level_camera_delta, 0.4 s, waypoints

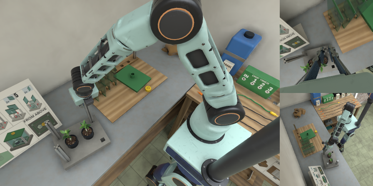R -217 665 450, -21 93 30, 82 0 57, 19. Base. Camera 869, 5 78 62, 100 -6 0

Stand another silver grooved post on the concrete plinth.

R501517500500499500488 B500500500
